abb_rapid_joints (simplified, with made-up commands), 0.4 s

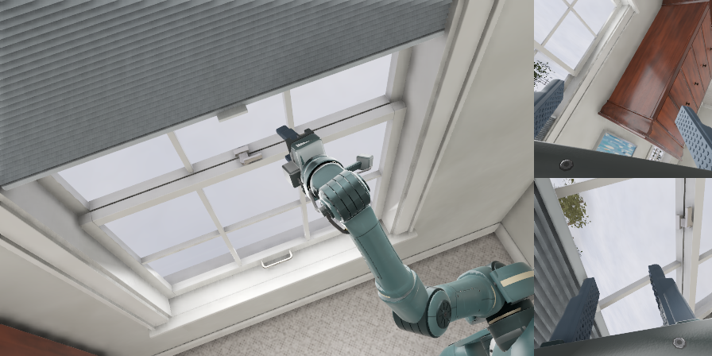R joints 131 -7 55 50 60 82 101, 397 -543 1582, 15 -87 -47, -4 47 -88, 50. L joints 112 64 -45 97 122 -94 22, 371 251 1443, 47 -68 -56, 65 70 -30, 110. Torso joints 450. Camera 505 -84 2299, -6 -49 -87, -94 33 -12
T_ROB_R: MoveAbsJ [130.8,-6.7,54.8,50.4,59.7,81.7,100.7], v10, fine, tool0;
T_ROB_R: g_MoveTo 49.7;
T_ROB_L: MoveAbsJ [112.3,64.2,-45.5,97.2,121.9,-93.7,22.4], v10, fine, tool0;
T_ROB_L: g_MoveTo 110.0;
Set_torso [449.9];

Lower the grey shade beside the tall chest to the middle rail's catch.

T_ROB_R: MoveAbsJ [129.4,-4.4,53.5,43.3,60.8,76.6,105.4], v150, fine, tool0;
